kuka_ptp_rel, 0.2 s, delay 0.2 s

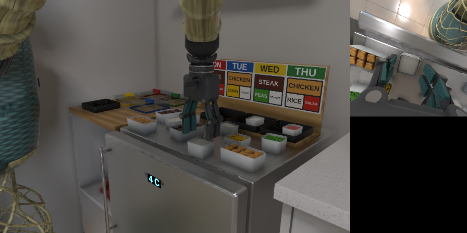R joints 151 60 17 131 -79 -62 37, 532 -363 73, 0 0 -100, -24 97 0, 66. Torso joints 606. Base. Camera 76 -925 315, 53 80 -27, 83 -56 -1

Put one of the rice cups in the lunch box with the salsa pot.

PTP_REL {A1 -1.12, A2 -0.25, A3 -0.26, A4 -0.04, A5 -0.95, A6 1.08, A7 0.18}
